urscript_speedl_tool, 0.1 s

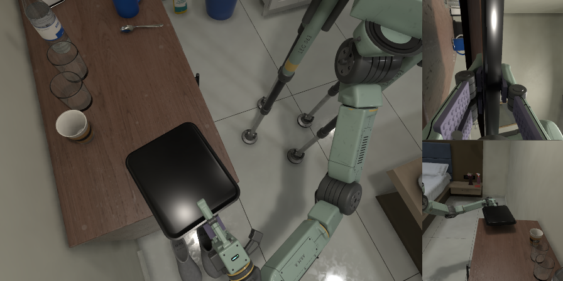R 16 613 61, -53 -25 81, 14 -97 -21, 14. Camera 694, 5 94 34, 100 -6 0

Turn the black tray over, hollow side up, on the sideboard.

speedl(in_tool([-0.008, 0.029, 0.008, -0.10, -0.11, 0.43]), a=5)
rq_move(255)
